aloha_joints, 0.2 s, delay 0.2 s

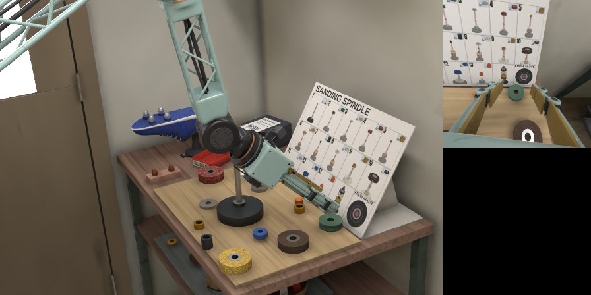R joints -12 58 110 -156 36 -7, 978 113 98, 73 -10 -68, -13 -99 0, 82. Torso joints 230. Camera 225 -1036 858, 36 84 -41, 90 -43 -8
[-0.205, 1.019, 1.916, -2.715, 0.631, -0.119, 0.46, 0.230]

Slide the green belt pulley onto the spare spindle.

[-0.203, 1.027, 1.911, -2.725, 0.632, -0.113, 0.46, 0.230]
